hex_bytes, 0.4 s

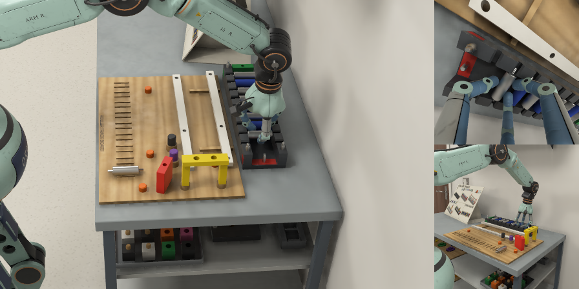R 165 1046 1349, -2 99 15, -13 -15 98, 25, tips 0 -24 146, 14 12 143, -14 11 144. Base. Camera 1951, 4 63 78, 100 -6 0

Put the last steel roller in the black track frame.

97F7E25EB82D7FE80FC5280080080085880F8237C4804813800800800
